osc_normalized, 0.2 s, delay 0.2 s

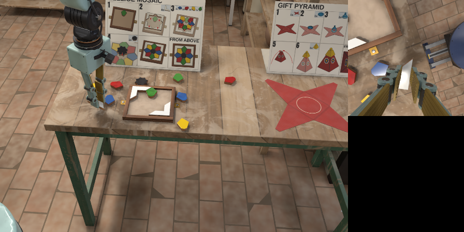R 622 -182 79, 0 2 -100, -88 48 1, 21. Base. Camera -282 -487 909, 71 2 -70, 5 -100 3

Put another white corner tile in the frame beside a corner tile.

[0.005, -0.258, -0.012, 0.002, -0.005, 0.217, 1.00, 0.000, 0.000, 0.000]
